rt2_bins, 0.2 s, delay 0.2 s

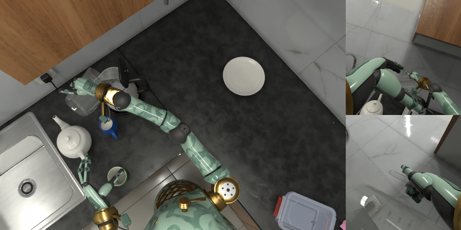R 655 4 337, 60 31 -74, 66 33 68, 0, tips 55 80 67, 19 38 52, 4 39 47. L 347 57 456, 57 -76 -32, -82 -51 -26, 81, tips 13 10 103, 18 -89 104, 3 -89 105. Camera 203 -71 1191, 19 -14 -97, -61 -79 0

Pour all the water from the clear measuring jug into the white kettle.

0 130 124 130 136 130 123 255 128 128 128 128 128 128 128 128 128 128 128 128 128 128 128 0 128 128 128 128 128 128 128 128 128
